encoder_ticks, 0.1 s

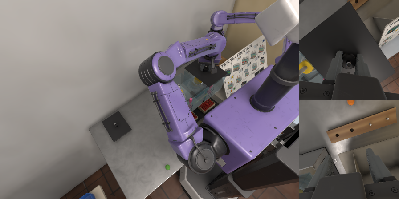R joints 116 63 56 96 -51 -94 64, 519 -368 244, 0 0 -100, -13 -99 0, 70. L joints 130 -2 71 99 -43 -68 64, 377 -147 334, 18 -19 -97, -72 -70 0, 28. Torso joints 784. Base. Camera 5 389 1004, 50 -23 -83, -58 -80 -13
3366,2770,2690,3135,1464,973,2771,70,3531,2027,2860,3175,1561,1276,2778,28,784,0,0,2048

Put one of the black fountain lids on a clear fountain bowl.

3366,2771,2690,3136,1463,973,2771,70,3521,2017,2851,3168,1560,1277,2772,19,784,0,0,2048
